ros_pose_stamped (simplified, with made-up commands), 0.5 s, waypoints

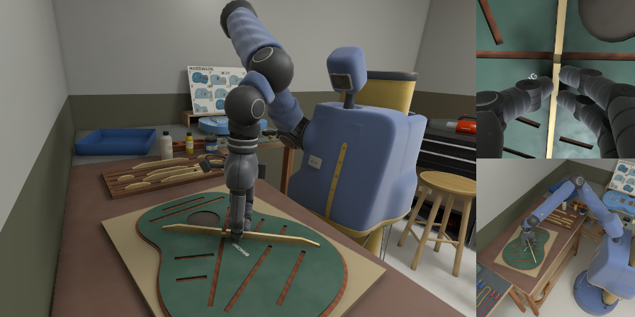R 718 157 44, 2 1 -100, -71 -71 -2, 4, tips 0 -14 176, 15 13 178, -15 12 178. Base. Camera 1038 541 377, -60 -73 -33, -78 62 3
pose: {position: {x: 0.7179, y: 0.1572, z: 0.0435}, orientation: {x: -0.924, y: 0.382, z: -0.006, w: 0.006}}
gripper: {position: 0.0036}
thumb: {thumb_x: 0.0000, thumb_y: -0.0138, thumb_z: 0.1765}
index: {index_x: 0.0152, index_y: 0.0126, index_z: 0.1781}
middle: {middle_x: -0.0152, middle_y: 0.0119, middle_z: 0.1780}
base: {forward: 0.0000, left: 0.0000, turn_left: 0.000}

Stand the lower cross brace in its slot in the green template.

pose: {position: {x: 0.7180, y: 0.1578, z: 0.0423}, orientation: {x: -0.924, y: 0.383, z: -0.003, w: 0.008}}
gripper: {position: 0.0016}
thumb: {thumb_x: 0.0000, thumb_y: -0.0148, thumb_z: 0.1765}
index: {index_x: 0.0152, index_y: 0.0116, index_z: 0.1781}
middle: {middle_x: -0.0152, middle_y: 0.0109, middle_z: 0.1780}
